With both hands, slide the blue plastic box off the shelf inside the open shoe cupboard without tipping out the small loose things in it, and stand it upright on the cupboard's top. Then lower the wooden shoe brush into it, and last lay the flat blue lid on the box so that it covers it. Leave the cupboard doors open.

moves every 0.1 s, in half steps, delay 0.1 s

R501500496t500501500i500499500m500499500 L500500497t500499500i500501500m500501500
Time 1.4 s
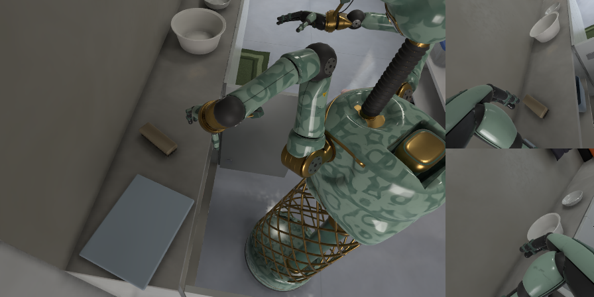C556 R560626457412510453457524587081t513490603i518589604m503590605e662619441 L497637357500600500559500419081t513510603i518411604m503411605e553588364

R500510497504498498500t500509501i500491501m500491500 L497508498500502503500t500491501i500509501m500509500
R500524497510496497500t500511501i500487501m500488500 L490518500501506508500t500489501i500513501m500512500e485508514
R499544502519492494500t500514501i500487501m500488500 L481534506501512516500t500486501i500513501m500512500e478510517
R497568505531488490500t500512500i500488500m500488500 L475550511501516526500t500488500i500512500m500512500
R494590505541486487500t500512500i500489500m500488500 L473564520502520531500t500488500i500511500m500512500
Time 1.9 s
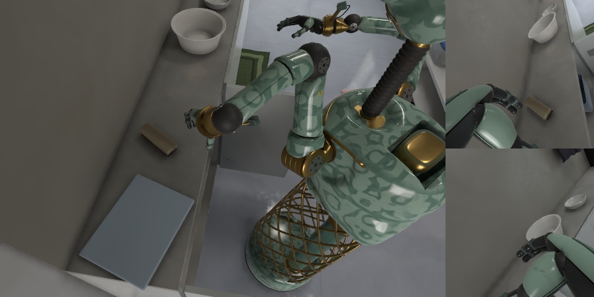C556 R560639458417524450451511587053t513506605i518571606m503573605e661624444 L492646360485599502550509414053t513494605i518429606m503427605e550589366

R492604504548482485500t500501500i500501500m500498500 L478574531503524537500t500499500i500499500m500501500
R487608501552480483500t500512499i500495499m500496499 L484578540503526537500t500488499i500505499m500504499
R481606496554480482500t500503500i500496500m500496500 L489574546502524536500t500497500i500504500m500505500
R469598488554480482500t500504500i500496500 L486570554501522533500t500496500i500504500m500505500e447528523
R464592482554478482500t500505500i500496500m500498500 L480570562502520531500t500496500i500503500m500501500e438540532
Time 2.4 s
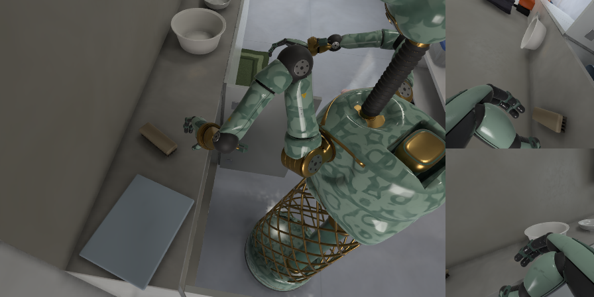C556 R554669458433560457435479573039t513514605i518565606m503566605e651630450 L486666373455589511524523406039t513486605i518435606m503434605e539592366

R459580478556478481500t501518497i500489498m500495499 L488578572504520530500t501483497i500511498m500504499e438550535
R454570475556480481500t500505499i500495499m500497499 L503584578503518527500t500499500i500502500m500501500e447566551
R449558471554482482500t500495500i500503500m500499500 L527586580503518524500t500505500i500498500e465578566
R442548464554482482500 L551584583503518524500e488586572
R440536457552480483500 L575574578504516522500i500497500e511586571
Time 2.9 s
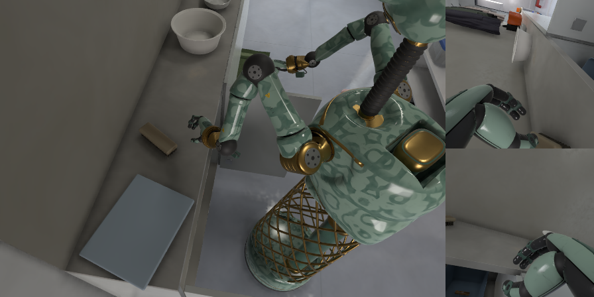C556 R542686453450585481419463546033t513517604i518563605m504564605e618617447 L490686394439577519505528404035t513484604i518437605m504435605e528610381

R439524454548480485500 L589564568505516521500e522578562
R442516457544484487500 L589548554503516520500e515560540
R446512462537486489500m500501500 L580532540503512517500e508542523
R459506468526490491500 L562518527502510511500e508530513
R475502477516492494500 L542508517503508507500e506516509
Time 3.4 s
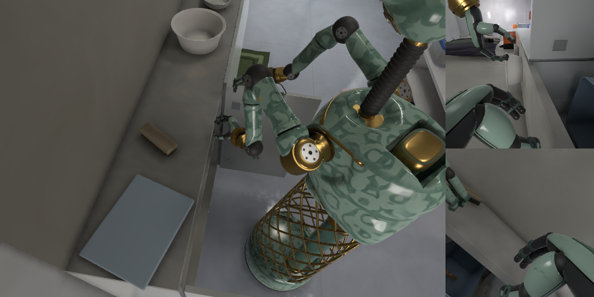C556 R527691444462592508410462519037t513515604i518564605m503565605e593614430 L510698407429565527490528405038t513486604i518436605m503435605e532625391

R486500488508496499500t500499500 L525504510e502508504
Le502504501
L506500502500502500500
R504500498
hold
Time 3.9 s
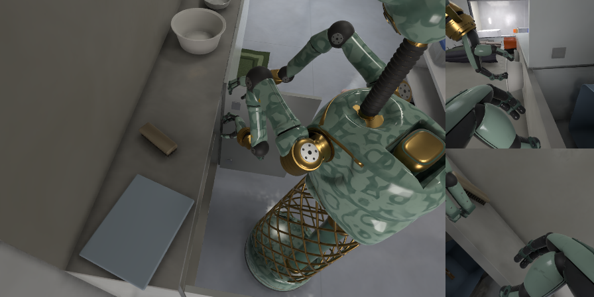C556 R525691443463592511409462516038t513514604i518564605m503565605e591614428 L513698408429564529487529405038t513486604i518436605m503435605e533626392

hold
hold
R507500497
hold
R504498498
L504498498
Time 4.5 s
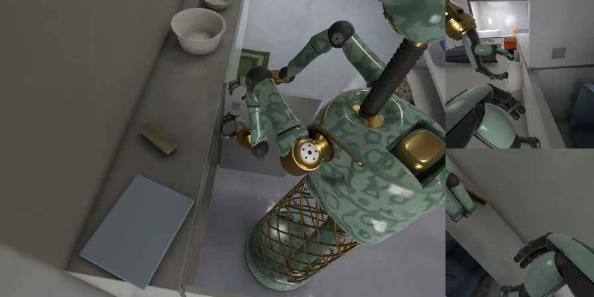C556 R525691443463592511409462516038t513514604i518564605m503565605e591614428 L513698408429564529487529405038t513486604i518436605m503435605e533626392

hold
L503500500
R503506500 L503506500
R503516500e498522503 L503516500e497516498
R504526498e499532502 L503526500e497524498
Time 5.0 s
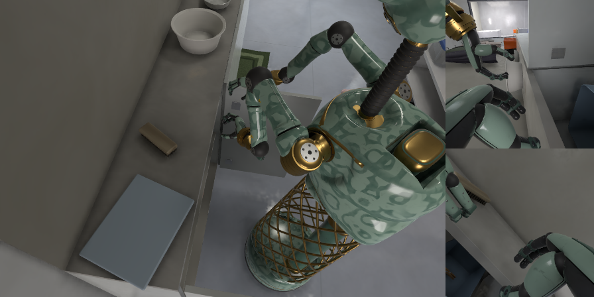C556 R525693443463592511409462516038t513514604i518564605m503565605e591616428 L513700408429564529487529405038t513486604i518436605m503435605e533628392

R504534498e500540503 L503532500e498532499
R503540500e499546504 L504540498e499542502
R503546500e498550506 L504548498e499550502
R504546498e498550506 L503546500e499546502
R504540498e499546504 L503540500e498540499
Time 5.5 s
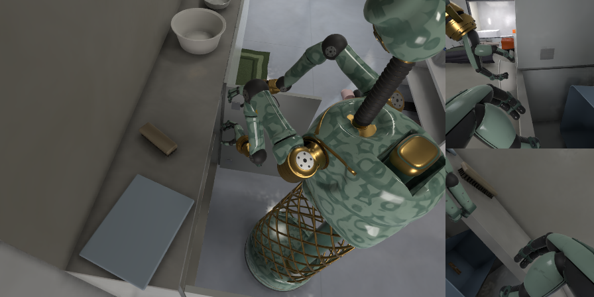C556 R525704443463592511409462516038t513514604i518564605m503565605e591627428 L513711408429564529487529405038t513486604i518436605m503435605e532640392

R504538498e500544503 L503538500e498538499
R501536498e500544503 L501536498e500536500
R501538498e499544504 L502538497e500538500
R504538498e499544504 L504538498e500538500
R503536500e502542504 L503536500e500536500
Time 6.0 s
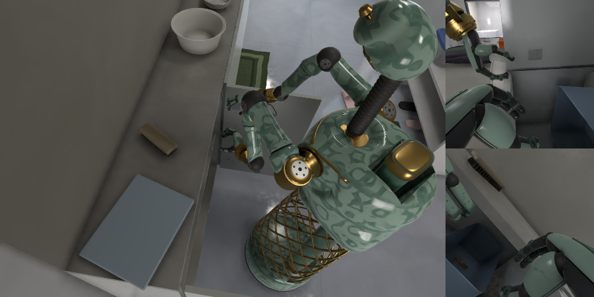C556 R525715443463592511409462516038t513514604i518564605m503565605e590638428 L513722408429564529487529405038t513486604i518436605m503435605e532650392

R503534500e502542504 L503536500e501534498
R504538498e500544503 L503538500e500538500
R504538498e499544504 L503538500e500538500
R503536500e499542504 L503536500e498538499
R501536498e499542504 L503536500e498536499
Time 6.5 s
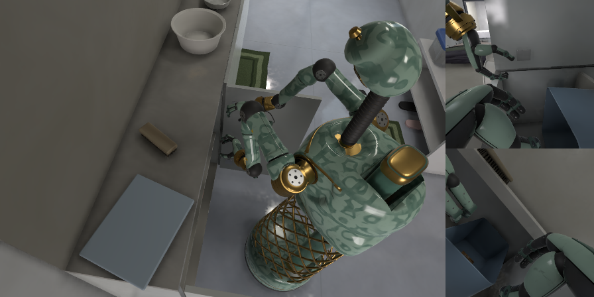C556 R525725443463592511409462516038t513514604i518564605m503565605e591648428 L513733408429564529487529405038t513486604i518436605m503435605e532661392

R501536498e500542503 L501534498e500534500
R503536500e500542503 L501536498e500536500
R504536498e500542503 L504538498e500538500
R504538498e500544503 L503540500e500540500
R503540500e502546504 L503538500e500540500
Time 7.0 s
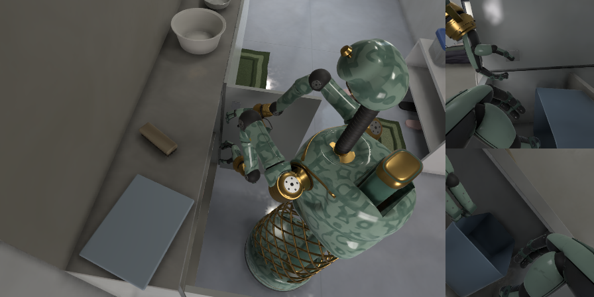C556 R525736443463592511409462516038t513514604i518564605m503565605e590659428 L513743408429564529487529405038t513486604i518436605m503435605e532671392

R503540500e501546506 L503538500e500538500
R503538500e499544504 L503538500e500540500
R501536498e500540503 L501536498e498538499
R502530497e503536502 L501530498e500530497
R504520498e504528501 L503520500e502520497
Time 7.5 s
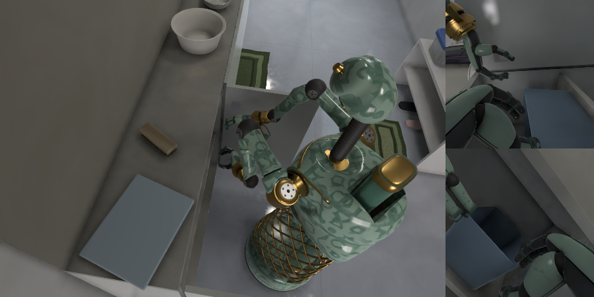C556 R525747443463592511409462517038t513514604i518564605m503565605e591669428 L513754408429564529487529405038t513486604i518436605m503435605e532681392

R503510500e503518502 L503510500e502510497
Re502510504
hold
hold
R498500499t500501500 L501500498t500499500m500501500
R479502505t500503500i500499500e496518512 L488494499t500496500i500502500
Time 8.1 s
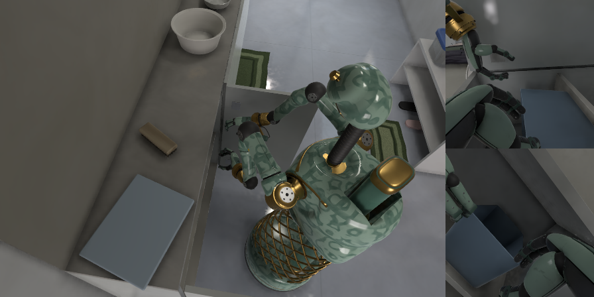C556 R525747443463592511409462516038t513514604i518564605m503565605e591671428 L513754408429564529487529405038t513486604i518436605m503435605e533682392

R457504512t501508500i500496500m500498500e492536519 L473488500502498501500t500492500i500504500m500502500
R431506522503498500500t500502500i500499500m500499500e483558517 L456480500502496501500t500500501i500501500m500501500
R410506527t500498500 L444474499500496500500t500502500i500499500
R421504522 L451476500500496500500t500504500
R446502518 L466482500
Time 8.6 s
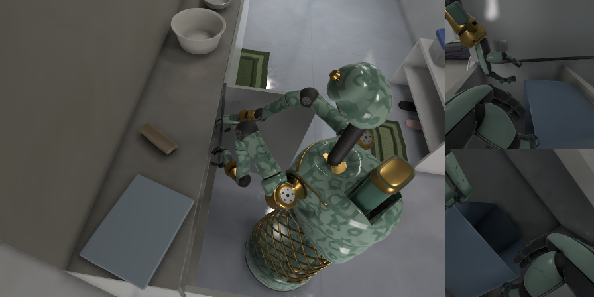C556 R507749448464593511409463515034t513517604i518563605m504564605e587686431 L502750408429564528489529405034t513484605i518437605m504437605e530675387

R476500510 L484490498500498503500
L498496499
R506498499
hold
R502502497
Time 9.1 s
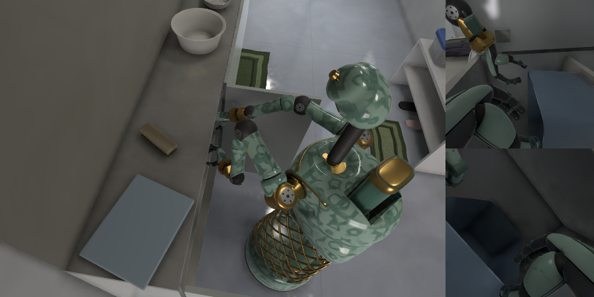C556 R502749450463592511409462515036t513515604i518563605m504564605e586691431 L498748408428564527490530405036t513485604i518436605m504437605e530673386

R503510495
R505522493t500504500i500496500m500496500
R505536493t500505500i500497500m500499500
R505544496t501516497i500491498m500496499
R505538496t500503500i500498500m500499500
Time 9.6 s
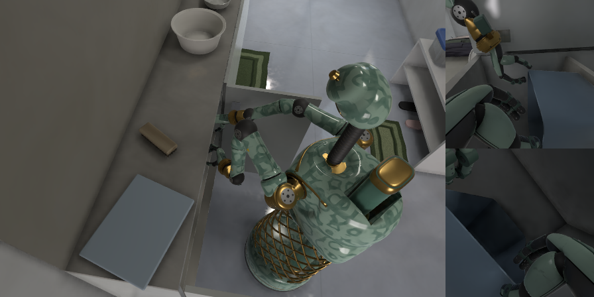C556 R502757450463592511409462515027t513521604i518559605m504561605e586698431 L498748408428564527490530405036t513485604i518436605m504437605e530673386

R505528496t501512497i500492498m500495499
R505514496500502500500t499494501i500503501m500499501
Rm500500501
hold
Rt500502501i500498501m500496500 L503500500
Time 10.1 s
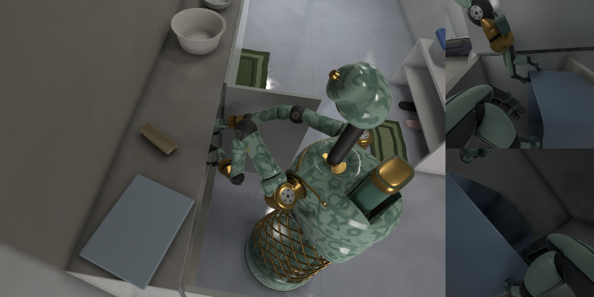C556 R502761450464592512409462516026t512521604i518559605m504559605e585702430 L498748408428563527490530405036t513485604i518436605m504437605e530673386

Rt500504501m500495500
Rt500505500i500495500m500495500
Rt500505500i500494500m500495500
Rt500505500i500494500m500495500
Rt500504500i500494500m500495500
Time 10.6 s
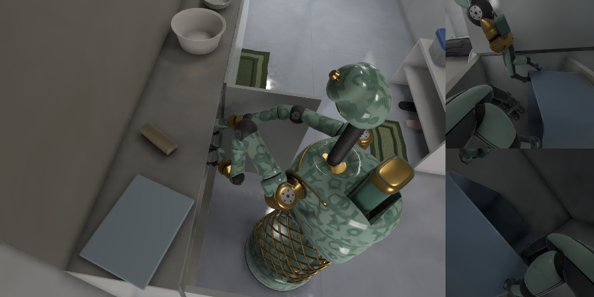C556 R502761450464592512409462516013t513527605i518552606m504552605e585702430 L498748409428564527490530405036t513485604i518436605m504437605e530673387

Rt500504500i500494500m500495500
Rt500505500i500494500m500495500
Rt500505500i500493500m500495500
Rt500505500i500497500m500494500
Rt500503500i500498499m500499500
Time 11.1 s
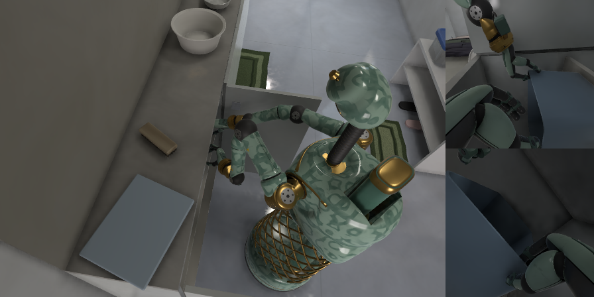C556 R502761450464592512409462516001t513532605i518545606m504546606e585702430 L498748409428564527490530405036t513485604i518436605m504437605e530673386

Rt501514494i499489495m500496497
Rt503526487i498481491m501492495
Rt505533479i497476486m501488492
Rt505532480
Rt505531481i497475486m500488493
Ri497476487
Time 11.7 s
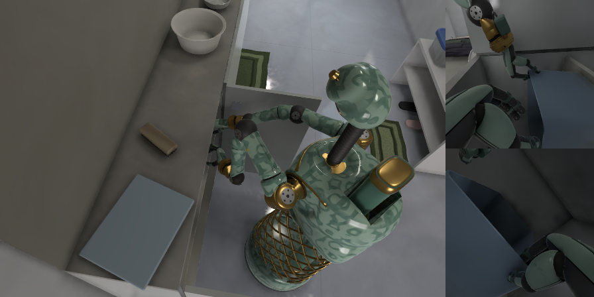C556 R502761450464593511409462516000t513535604i518544605m503545605e585702430 L498748409428564527490530405036t513485604i518436605m504437605e530673387

R507496493
R509494491
hold
hold
R513496495500498503500 L497500500
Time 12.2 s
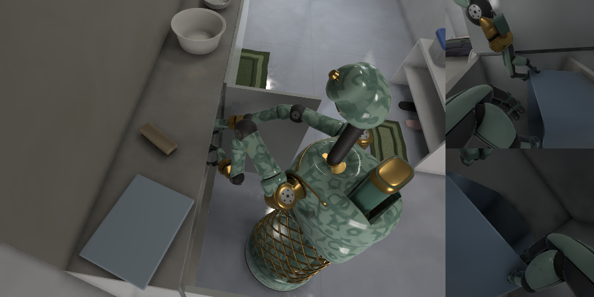C556 R502761450464593512409462516000t513535604i518544606m507544605e585701430 L498748409428564527490530405036t513485604i518436605m504437605e530673386

R523496495 L490500503
R533496494500498500500 L481498506
R543496494500496500500 L471498506
R555498495500494500500 L463498508
R561498494499494502500 L459498510
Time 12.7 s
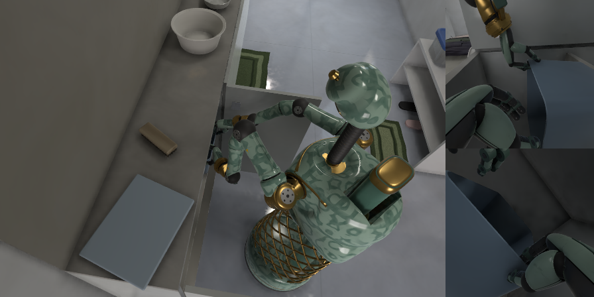C556 R510760449463592511409462514000t513535604i518544606m507544605e588692434 L492748410428564527490530405036t513485604i518436605m504437605e527673385

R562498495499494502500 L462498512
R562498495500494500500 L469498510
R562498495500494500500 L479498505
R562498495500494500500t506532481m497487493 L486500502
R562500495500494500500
